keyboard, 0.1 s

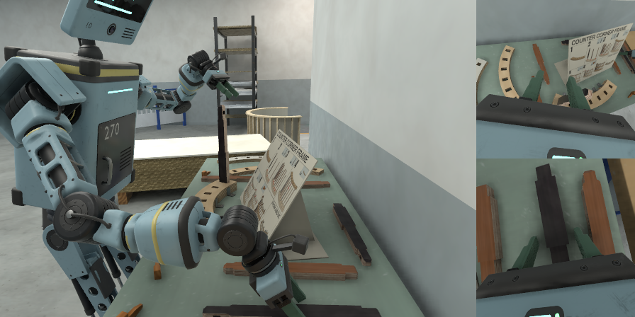R 112 448 495, 57 82 -3, -6 0 -100, 66. L -26 88 1259, 66 65 -38, -50 -1 -87, 44. Base. Camera 471, -1 27 96, 100 2 0

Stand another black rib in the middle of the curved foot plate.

R> d1 f3
